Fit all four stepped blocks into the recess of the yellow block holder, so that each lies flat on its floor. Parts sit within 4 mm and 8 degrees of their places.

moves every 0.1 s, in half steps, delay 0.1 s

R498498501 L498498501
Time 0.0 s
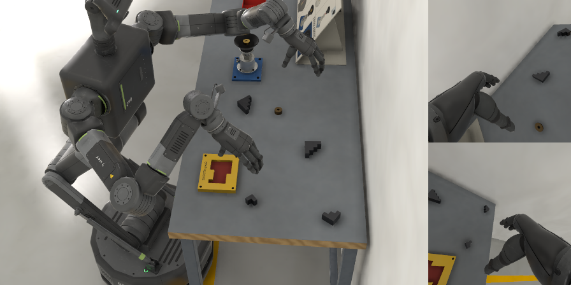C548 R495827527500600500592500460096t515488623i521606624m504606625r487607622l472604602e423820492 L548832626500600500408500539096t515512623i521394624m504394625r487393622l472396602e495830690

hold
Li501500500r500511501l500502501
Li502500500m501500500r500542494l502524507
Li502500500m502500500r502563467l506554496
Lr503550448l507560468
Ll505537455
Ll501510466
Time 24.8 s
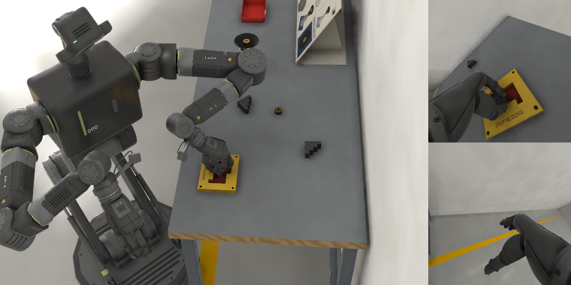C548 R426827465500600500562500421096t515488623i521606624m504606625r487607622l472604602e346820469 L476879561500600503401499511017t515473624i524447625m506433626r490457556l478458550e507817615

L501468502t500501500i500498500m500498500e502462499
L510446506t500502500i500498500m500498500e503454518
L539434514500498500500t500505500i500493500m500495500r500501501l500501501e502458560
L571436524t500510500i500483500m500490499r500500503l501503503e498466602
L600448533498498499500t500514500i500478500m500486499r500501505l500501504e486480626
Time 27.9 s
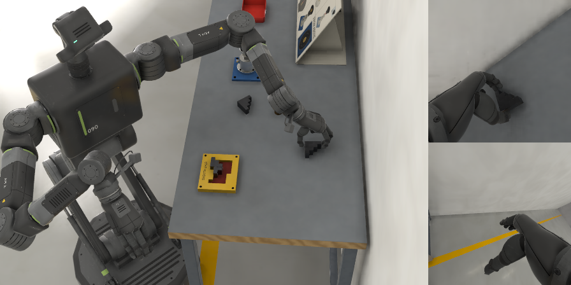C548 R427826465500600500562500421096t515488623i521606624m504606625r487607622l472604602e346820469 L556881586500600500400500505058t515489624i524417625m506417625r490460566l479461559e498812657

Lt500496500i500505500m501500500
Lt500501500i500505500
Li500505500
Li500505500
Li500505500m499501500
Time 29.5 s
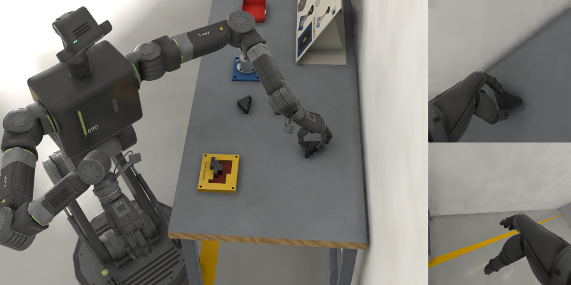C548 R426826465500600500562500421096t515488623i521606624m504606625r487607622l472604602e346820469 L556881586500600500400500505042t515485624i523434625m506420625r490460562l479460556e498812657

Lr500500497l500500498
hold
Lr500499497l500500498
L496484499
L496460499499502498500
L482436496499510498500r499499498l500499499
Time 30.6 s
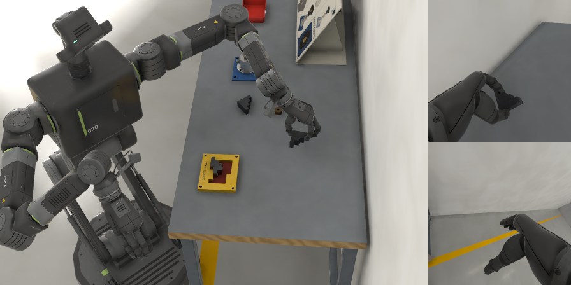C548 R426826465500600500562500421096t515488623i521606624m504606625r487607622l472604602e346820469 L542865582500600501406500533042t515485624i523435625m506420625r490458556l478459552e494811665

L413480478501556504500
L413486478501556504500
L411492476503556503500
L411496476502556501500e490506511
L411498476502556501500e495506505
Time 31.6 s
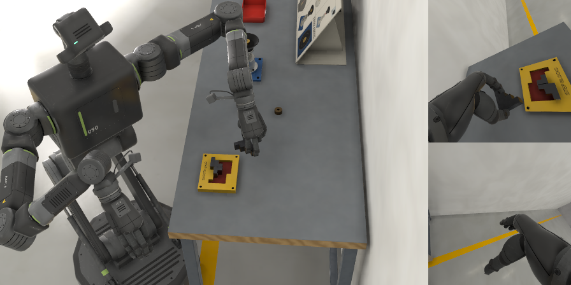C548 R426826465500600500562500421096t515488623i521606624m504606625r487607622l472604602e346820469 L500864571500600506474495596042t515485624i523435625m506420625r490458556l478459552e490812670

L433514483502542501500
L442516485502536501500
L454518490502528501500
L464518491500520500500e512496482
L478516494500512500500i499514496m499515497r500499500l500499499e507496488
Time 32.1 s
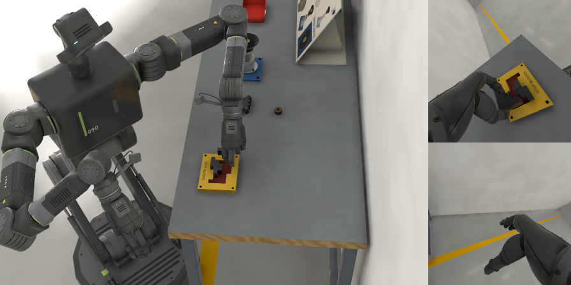C548 R427826465500600500562500421096t515488623i521606624m504606625r487607622l472604602e346820469 L486869567501600507506492600042t515485624i523435625m506420625r490458556l478459552e493812665

L489508497500506500500e504496493
L496502499e501500498
Le501500502
hold
hold
hold
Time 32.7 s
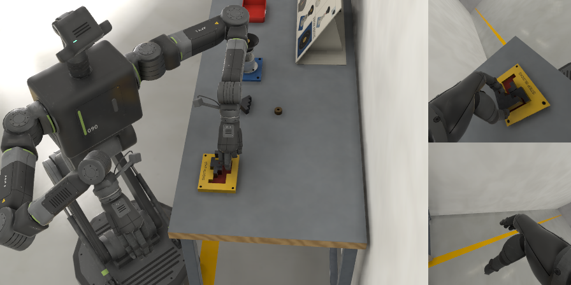C548 R426826465500600500562500421096t515488623i521606624m504606625r487607622l472604602e346820469 L484871567502600507510493599042t515485624i524435626m506420625r490457556l478458551e494811664

L498498501
L500502500501498502500
L500504500
L498504501501498502500
L498504501
L498504501
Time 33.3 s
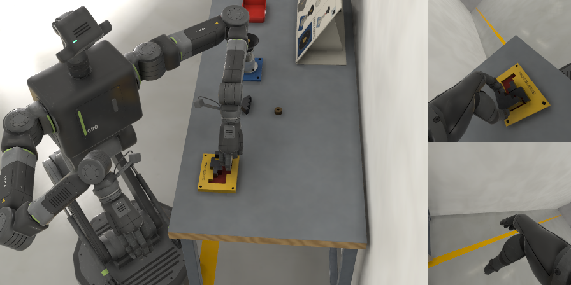C548 R427826465500600500562500421096t515488623i521606624m504606625r487607622l472604602e346820469 L484873567500600507509493599042t515485624i524435626m506420625r490457556l478458551e494812664

L496504501
L496506499
L494506500
L496506499
L496504499t504470492
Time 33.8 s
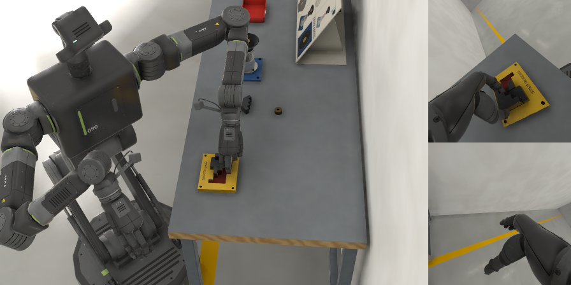C548 R426826465500600500562500421096t515488623i521606624m504606625r487607622l472604602e346820469 L484875567500600508509493599042t515485624i524435626m506420625r490457556l478458551e495812664

L496504499
L496504499
L497502497
hold
L497498497
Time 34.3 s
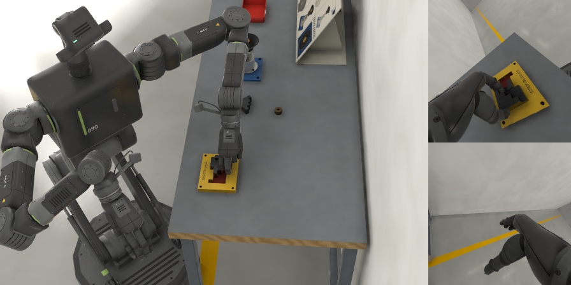C548 R427826465500600500562500421096t515488623i521606624m504606625r487607622l472604602e346820469 L483877567500600507509493599042t516485624i524435626m506420626r490457556l478458551e495812663

L498500501496500501500
L499504504490500501500
L500506506488500501500
L497508505490500501500
L499504502t501470493
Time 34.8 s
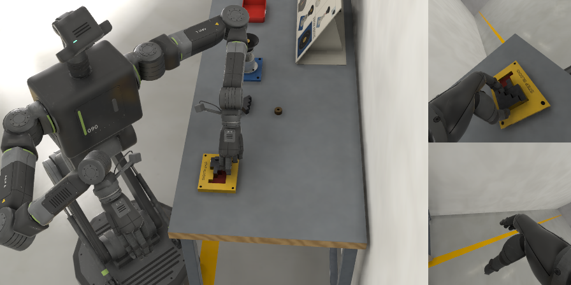C548 R427826465500600500562500421096t515488623i521606624m504606625r487607622l472604602e346820469 L484878567499600502509498600042t516485624i524435626m506421626r490457556l478458551e493812665

L499500502
hold
hold
L496498501t500484498i499508498m500508499
L498496501t501500500i500501500m500501500
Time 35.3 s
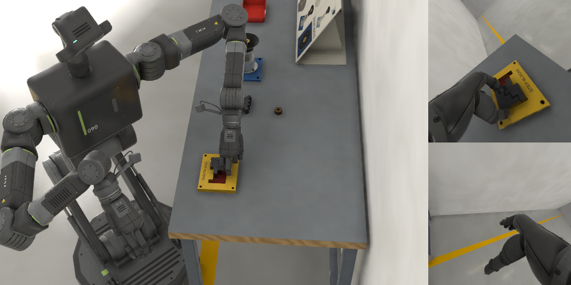C548 R426826465500600500562500421096t515488623i521606624m504606625r487607622l472604602e346820469 L484879567499600500509500600042t516485624i524435626m506420626r490457556l478458551e493812666

L498494501t500501500i500499500m500499500
L498490501t501501500i500498500m500499500
L496468501t500501500i500498500m500498500
L496444501t500502500i500498500m500498500
L498428501t500506499i500488499m500492499r500501502l501502503
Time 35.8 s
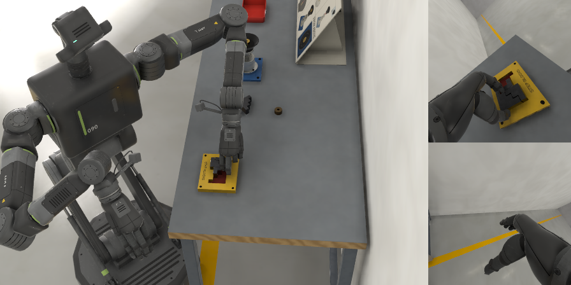C548 R426826465500600500562500421096t515488623i521606624m504606625r487607622l472604602e346820469 L484877567499600500509500600047t516487624i524432626m506418626r490457556l478458551e492812667

L498428499t499507500i500482499m500491499r500502506l500501503
L498440499t499504500m500494499r500500505l500501503
L498456499i499493500m500499500r500501503l501503504
L498474501m500503500r500500502l501502504
Lt500499500m500504500r500500502
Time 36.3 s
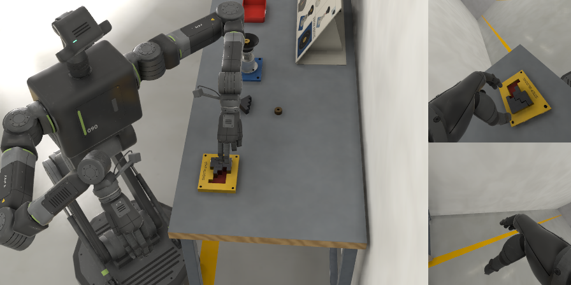C548 R426826465500600500562500421096t515488623i521606624m504606625r487607622l472604602e346820469 L484862567499600500509500600067t515494624i524414625m506409625r490459561l478460555e491811669

Lr500500502
Lm500502500r500500502l500500502
Lr500500502
Lr500500502 B498502500
Lr500501501 B491509500
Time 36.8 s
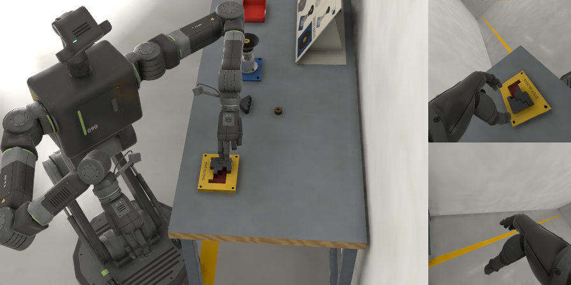C548 R426826465500600500562500421096t515488623i521606624m504606625r487607622l472604602e346820469 L484861567499600500509500600064t515493624i523414625m506414625r490459565l478461559e491811669

B482518500
B474526500
L501498512 B467533500
B461539499
B458543499
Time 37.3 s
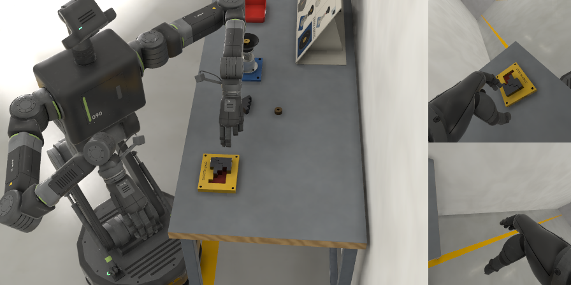C548 R429826487500600500562500421096t515488623i521606624m504606625r487607622l472604602e348820491 L486861589499600500509500600064t515493624i523414625m506414625r490460566l478461559e493811691

B456544500
B457543500
B460540500
B465535499
B471528500
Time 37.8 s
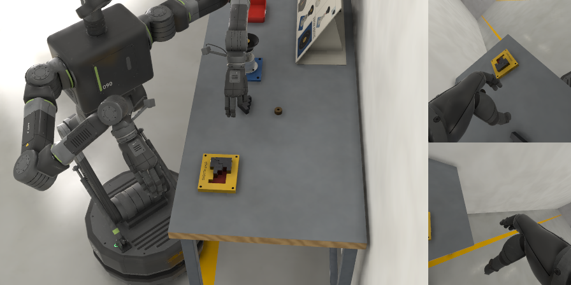C548 R432826517500600500562500421096t515488623i521606624m504606625r487607622l472604602e351820517 L490861618499600500509500600064t515493624i523414625m506414625r490460566l478461559e497811716

B480520500
B489511500
hold
hold
hold
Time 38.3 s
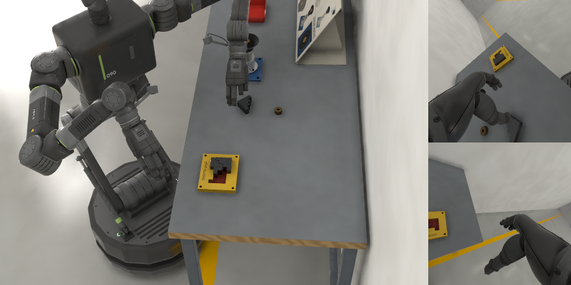C548 R433826526500600500562500421096t515488623i521606624m504606625r487607622l472604602e352820531 L491861628499600500509500600064t515493624i523414625m506414625r490460566l478461559e499811729

hold
hold
hold
hold
hold
